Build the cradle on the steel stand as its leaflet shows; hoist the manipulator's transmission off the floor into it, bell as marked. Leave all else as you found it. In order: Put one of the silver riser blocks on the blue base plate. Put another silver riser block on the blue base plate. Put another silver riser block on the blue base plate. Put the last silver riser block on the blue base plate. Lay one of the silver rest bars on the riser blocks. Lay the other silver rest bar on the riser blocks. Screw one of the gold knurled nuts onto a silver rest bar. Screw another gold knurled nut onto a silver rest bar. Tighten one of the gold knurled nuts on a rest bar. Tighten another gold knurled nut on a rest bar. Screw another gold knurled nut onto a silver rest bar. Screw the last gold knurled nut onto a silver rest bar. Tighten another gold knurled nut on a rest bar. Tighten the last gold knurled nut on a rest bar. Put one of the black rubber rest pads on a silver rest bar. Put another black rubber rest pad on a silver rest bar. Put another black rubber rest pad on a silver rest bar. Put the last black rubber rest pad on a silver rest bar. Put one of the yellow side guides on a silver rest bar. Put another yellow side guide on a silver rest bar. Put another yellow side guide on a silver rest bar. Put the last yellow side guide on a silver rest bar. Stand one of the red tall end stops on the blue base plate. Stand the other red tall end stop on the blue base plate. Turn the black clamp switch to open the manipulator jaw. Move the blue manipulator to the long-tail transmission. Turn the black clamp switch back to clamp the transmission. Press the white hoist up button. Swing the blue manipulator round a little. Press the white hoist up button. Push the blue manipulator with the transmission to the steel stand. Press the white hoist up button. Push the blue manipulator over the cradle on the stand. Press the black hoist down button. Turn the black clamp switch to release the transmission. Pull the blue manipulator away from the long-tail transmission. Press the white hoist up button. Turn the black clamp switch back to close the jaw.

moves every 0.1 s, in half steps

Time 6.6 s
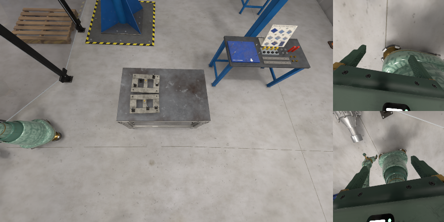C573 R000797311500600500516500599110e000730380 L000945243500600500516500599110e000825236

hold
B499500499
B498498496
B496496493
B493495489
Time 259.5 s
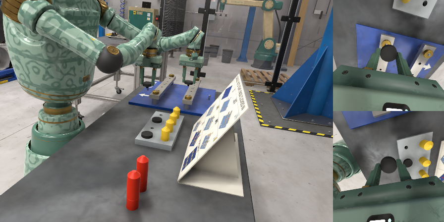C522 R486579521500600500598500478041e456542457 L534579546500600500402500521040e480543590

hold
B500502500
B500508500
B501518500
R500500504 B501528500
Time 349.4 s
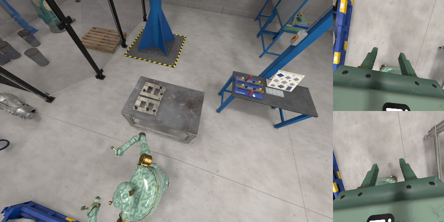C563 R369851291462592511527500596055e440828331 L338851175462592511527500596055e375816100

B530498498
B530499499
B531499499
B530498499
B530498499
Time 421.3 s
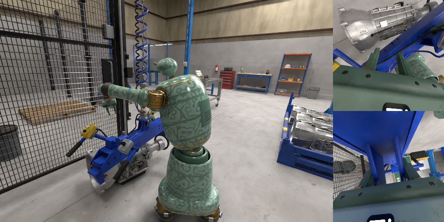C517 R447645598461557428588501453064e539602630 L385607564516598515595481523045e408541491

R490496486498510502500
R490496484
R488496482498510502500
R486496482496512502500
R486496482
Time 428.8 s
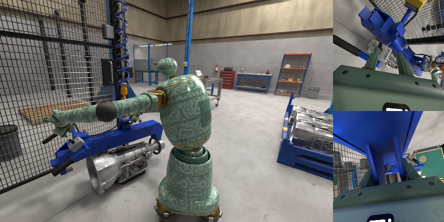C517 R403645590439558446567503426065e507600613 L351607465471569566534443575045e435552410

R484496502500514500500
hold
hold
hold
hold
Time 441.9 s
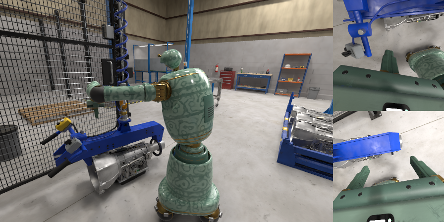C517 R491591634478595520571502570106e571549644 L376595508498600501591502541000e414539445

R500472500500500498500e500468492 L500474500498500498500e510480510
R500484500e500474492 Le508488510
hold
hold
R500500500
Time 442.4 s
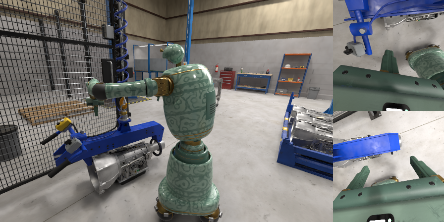C517 R490588634479596520571501570106e571544642 L376593508499600500591501541000e415537447

hold
hold
hold
B499503498
B498507495
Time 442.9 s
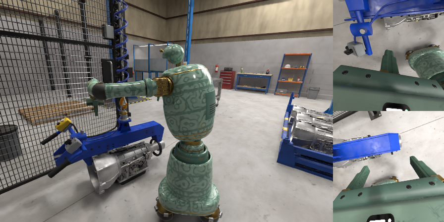C517 R490588634479596520572501570106e571544642 L376592508499600500591501541000e415536447

B498510493
B497513491
B496516489
B495519487
B494522484
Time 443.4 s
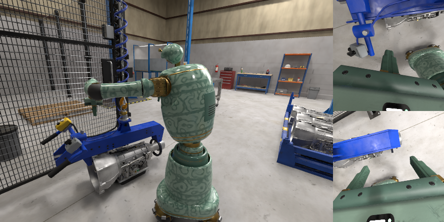C517 R493588629480596521574501567106e574544633 L373592507499600500593501537000e410536444

B494525482
B493529480
B492532478
B492534476
B491537474
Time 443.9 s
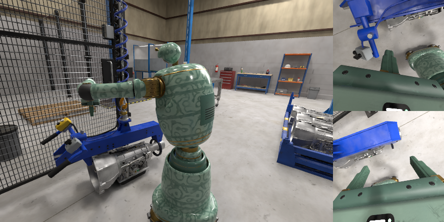C517 R497587617481596523579501561106e579544615 L368592506499600500595501530000e400536440

B490540472
B490542470
B490544469
B489547468
B488550465
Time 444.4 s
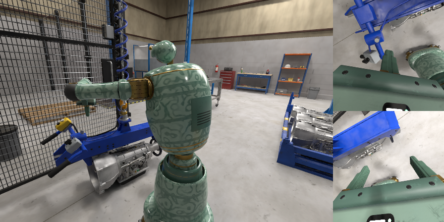C517 R502588600484596525586501551106e583544588 L361592505499600500598501518000e384536436

B488551464
B488553463
B488554462
B487557460
B487558460
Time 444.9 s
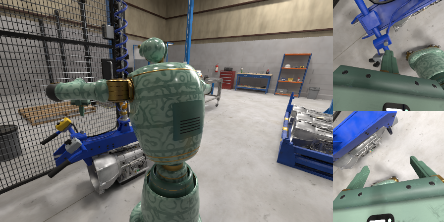C517 R505588578488596527593501538106e583544554 L352592504499600500600501504000e365536433

B487558460
B486560458
B486561457
B487561458
B486563456
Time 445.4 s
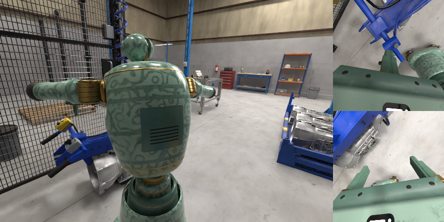C517 R505588553492596528597501522106e578544517 L341592505499600501599501487000e342536432

B486561457
B486562456
B486563456
B486562457
B486562457
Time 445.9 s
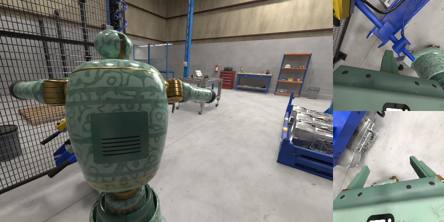C517 R500587527497596529600501505106e566544479 L330592508499600501596501471000e319536436

B486562457
B487560458
B487560458
B487559459
B486559459
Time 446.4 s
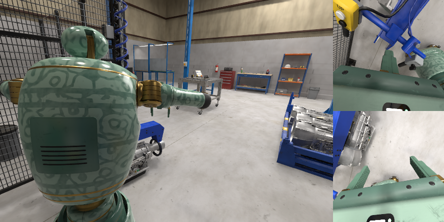C517 R491588504502596529599501489106e548544445 L321592513499600501589501455000e298536444

B487556461
B488554462
B488553463
B488552464
B488549466
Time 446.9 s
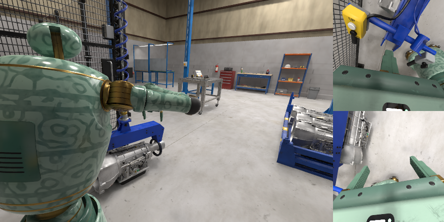C517 R480587484507596529597501474106e528544418 L313592518499600501582501443000e280536453

B489548466
B490545468
B490542471
B490540472
B491537474
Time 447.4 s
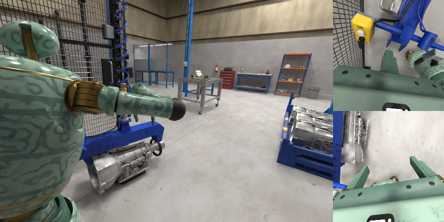C517 R469587469510596528593501463106e508544398 L307592523499600501574501433000e267536463

B492535476
B492531478
B493529480
B494526482
B494522484
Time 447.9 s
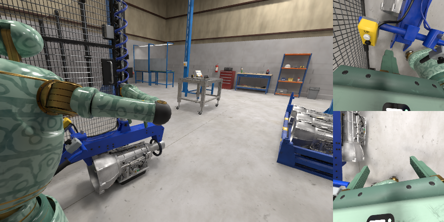C517 R460587460512596527589501455106e494544386 L303592527500600501569501427000e258536470

B495519486
B496516488
B497513491
B497510493
B498507496
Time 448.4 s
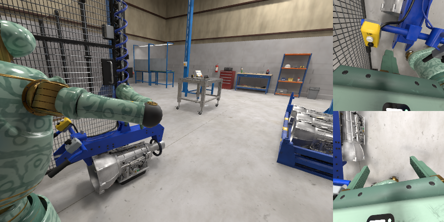C517 R455588456513596526587501452106e486544380 L302592529500600501565501424000e254536474

B499504498
hold
hold
L496500502
L472512518500498502500
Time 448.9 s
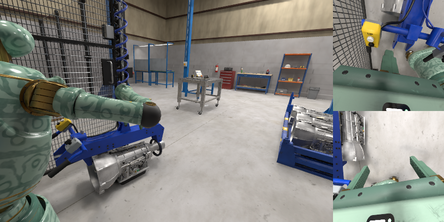C517 R455588455513596526587501451106e485544379 L301592530500600501565501424000e254537475

L446524536500496504500
L436528541500496504500
L440526540500496504500
L462516524
L486504508
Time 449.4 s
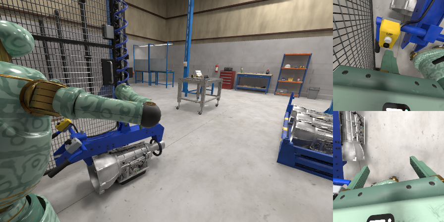C517 R455588455513596526587501451106e485544379 L287599539497600500568502426000e255540475

hold
hold
L502516502
L504532504
L506538506
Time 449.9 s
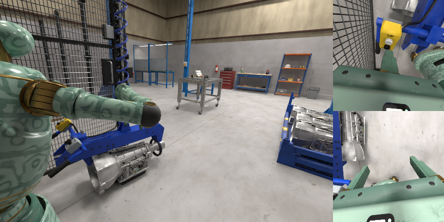C517 R455588455513596526587501451106e485544379 L287603540496600501567503426000e256541475

L504538506
L504540504
L504538504
L502534502
L500526500502502500500
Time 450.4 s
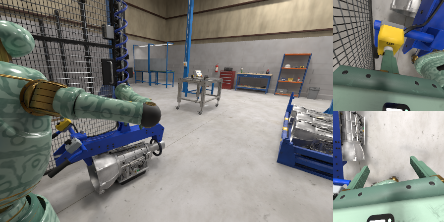C517 R455588455513596526587501451106e485544380 L288613541496600501567503426000e260546476

L500502498
L498478498
L496466500
L498464500
L496462500
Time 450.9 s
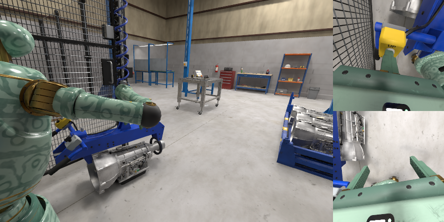C517 R455588455513596526587501451106e485544379 L289608542497600502567503426000e259544476

L498464498
L500460498
L502460498
L502454500
L502444500
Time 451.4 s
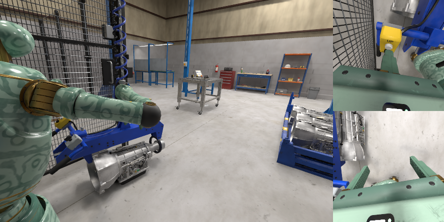C517 R455588455513596526587501451106e485544380 L289597541496600502567504426000e257540476

L502442498
L502442498
L502444498e500468502
L502448498
L500466498
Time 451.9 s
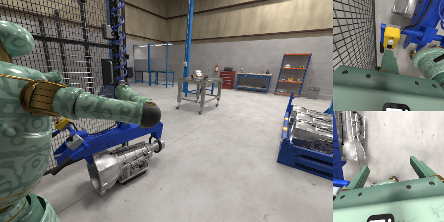C517 R455588455513596526587501451106e485544380 L290581541496600502567504426000e257532477

hold
L500500500500500498500
L500500500
hold
L498502498500498500500
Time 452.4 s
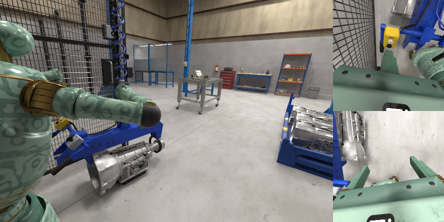C517 R455588455513596526587501451106e485544380 L289580541497600501567503426000e257531477

L494526488500496500500
L490552478500494498500
L486564476498494498500
L486558478498494498500
L492534484
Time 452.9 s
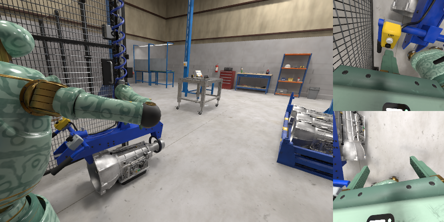C517 R455588455513596526587501451106e485544379 L287593536498600500571501429000e252537473

hold
hold
L502500500
L502502500
L502518502
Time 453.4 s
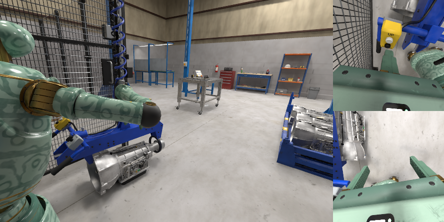C517 R455588455513596526587501451106e485544379 L287595536498600500571501430000e251538473

L504534504500500498500
L506540504
L506540504
L506540504
L506540504
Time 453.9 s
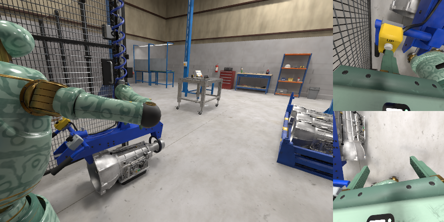C517 R455588455513596526587501451106e485544380 L288606537499600500571500430000e254543474

L502536502
L500528500
L500502498500502500500
L496482496
L496476496
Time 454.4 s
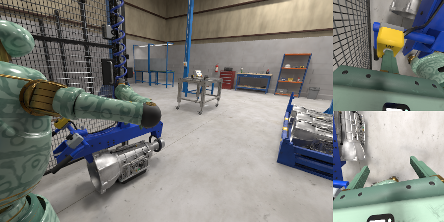C517 R455588455513596526587501451106e485544379 L289607538500600501570500429000e255544474

L494474498
L494474500
L494472500
L494464500
L492454500
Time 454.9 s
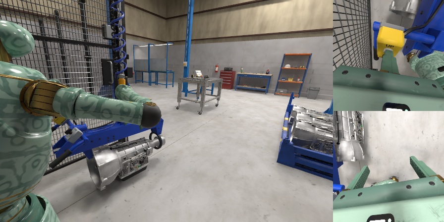C517 R455588455513596526587501451106e485544380 L290597538500600500570500429000e254540474

L494446500
L498442500500498500500
L500440498
L500446498
L500468500500500500500
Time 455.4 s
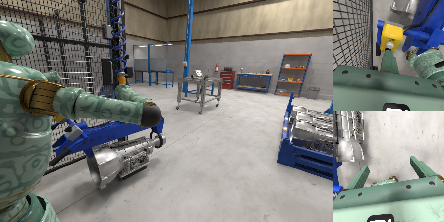C517 R455587455513596526587501451106e485544380 L289582538500600500571500430000e253533475

L500488500
hold
hold
hold
hold
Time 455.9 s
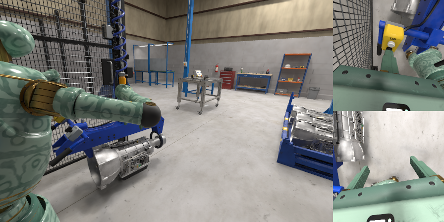C517 R455588455513596526587501451106e485544380 L289581538500600500571500429000e253533475

hold
hold
R520506478510490508470 L476512466508500498540
R540512456518478514500 L453526436514500496540e407506431
R546508444524474516500 L443532424516498494540
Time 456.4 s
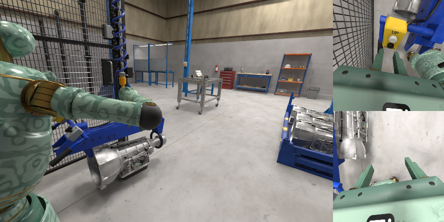C517 R459589451506594533591509459076e486540366 L284584531501600506571503430039e243533467

R544508446524474516500 L445544434516498494531
R546510450522474516500 L448562446518498494500
R544508454522478516500 L452570458520498494500
R530502470516488510500 L458578472524496492500
R512500490506496502500 L464582486530496490500
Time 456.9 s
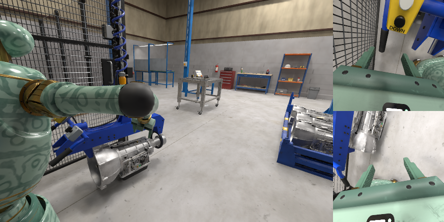C517 R470591439485585550594527481076e481522343 L270601518506596526573513433070e226535446

L470588500532496492500
L476592510532496492500
L484592520530498492500
L488586522526498492500
L494552512516498494500
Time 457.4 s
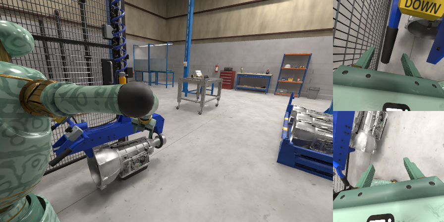C517 R471592439485585550595527482076e481522342 L264626521511585551577525441070e224539443

R500498498 L498518504
hold
hold
R500500500 L504524514
L508546528500500502500
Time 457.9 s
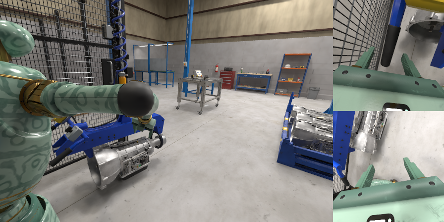C517 R471591438485585550595527482076e481522342 L264630523512584554577526442070e226542445

L508554532e530532538
L508550530
L506538526
L504530516500498500500
L502516510
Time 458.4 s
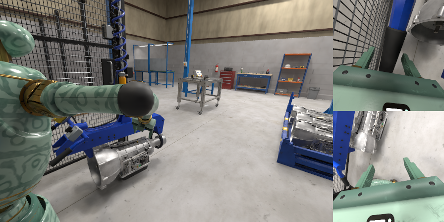C517 R471591438485585550595527482076e481522342 L266643531512584553577526442070e233550453

hold
hold
L500500498500500500460
L500500498500500500460
L500498500500500500460
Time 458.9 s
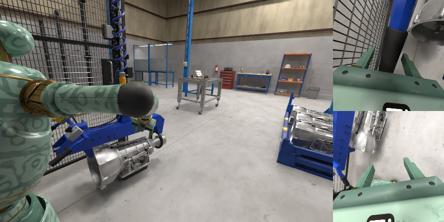C517 R471591438485585550595527482076e481522342 L266644531511584553577526442070e234550454

hold
L500500500500500500460
L500500500500500500463
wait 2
L500500498
hold
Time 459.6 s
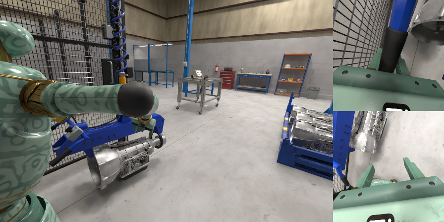C517 R471591438485585550595527482076e481522342 L266644531511584553577526442033e234550454

hold
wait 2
L500500498
L502500496
L504500492502498502500
L506500490
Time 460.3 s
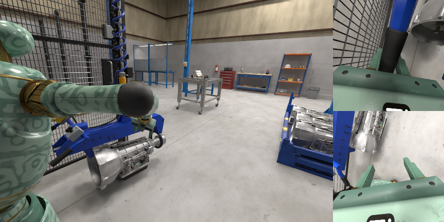C517 R471591438485585550595527482076e481522342 L267644530511584553578526443033e233550453

L508500488500498502500
L508502486500496502500
L512502480500496500500
L514502476500494500500
L518502474500494500500
